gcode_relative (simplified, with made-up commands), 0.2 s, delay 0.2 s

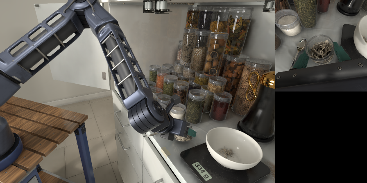R 799 212 40, 45 64 -63, 89 -36 27, 67. Camera 818 -293 453, -33 83 -46, 93 37 0

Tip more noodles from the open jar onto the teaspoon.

G91 G1 X-2.1 Y3.6 Z1.3 A-5.5 B-2.5 C4.9 S60.7
